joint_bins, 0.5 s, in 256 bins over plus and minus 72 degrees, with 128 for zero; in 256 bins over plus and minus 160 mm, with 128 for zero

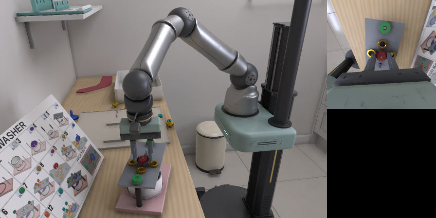R joints -9 48 50 84 -38 66 -21, 494 377 932, 0 0 -100, 100 -6 0, 33. Torso joints 485. Base. Camera 489 995 1372, -9 -90 -42, -99 11 -3

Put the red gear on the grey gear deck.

128 129 127 129 128 127 128 0 128 128 128 128
